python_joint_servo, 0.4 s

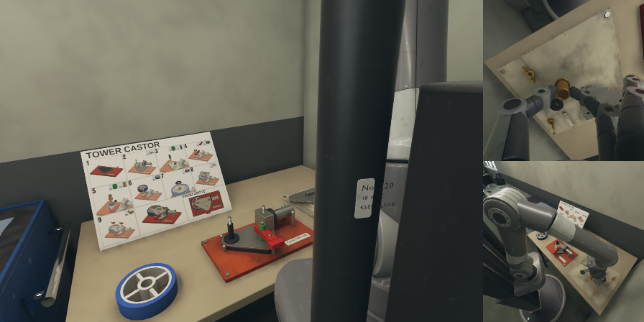R joints 15 11 -10 115 -12 64 -130, 478 -173 96, 1 5 -100, 10 99 5, 17, tips 0 -22 175, 30 108 170, 0 18 177, -30 107 170. Torso joints 678. Base. Camera -244 256 435, 95 -7 -31, -9 -99 -6
arm.servo_j([0.262, 0.190, -0.174, 2.009, -0.204, 1.117, -2.261])
arm.gripper.move(0.017)
arm.move_thumb(0.000, -0.022, 0.175)
arm.move_index(0.030, 0.108, 0.170)
arm.move_middle(0.000, 0.018, 0.177)
arm.move_ring(-0.030, 0.107, 0.170)
torso.move(0.678)
base.move(0.000, 0.000, 0.000)

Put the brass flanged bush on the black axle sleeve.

arm.servo_j([0.124, 0.034, -0.074, 2.121, -0.263, 1.169, -2.099])
arm.gripper.move(0.002)
arm.move_thumb(0.000, -0.009, 0.170)
arm.move_index(0.030, 0.100, 0.174)
arm.move_middle(0.000, -0.001, 0.170)
arm.move_ring(-0.030, 0.097, 0.175)
